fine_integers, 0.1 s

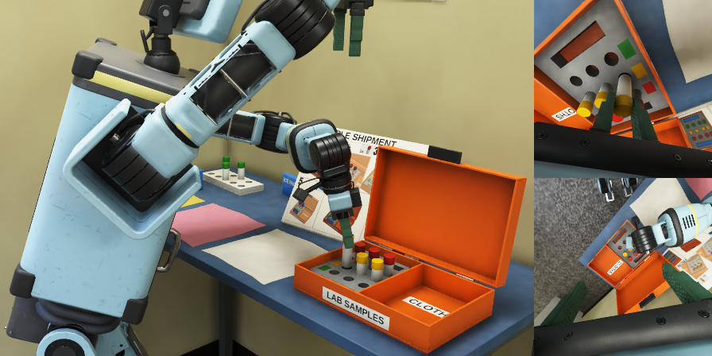R 430 -45 534, 0 0 -100, 0 100 0, 110. L 476 16 106, 25 -5 -97, 20 98 0, 24. Base. Camera 93 -1263 636, 15 95 -28, 99 -15 2
42967,-4502,53367,-14,-31414,-28,11000,47585,1621,10600,2942,28747,-301,2351,0,0,0

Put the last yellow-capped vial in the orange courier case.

42952,-4499,53374,-14,-31416,-25,11000,47584,1621,10300,2937,28738,-302,1351,1,13,-2
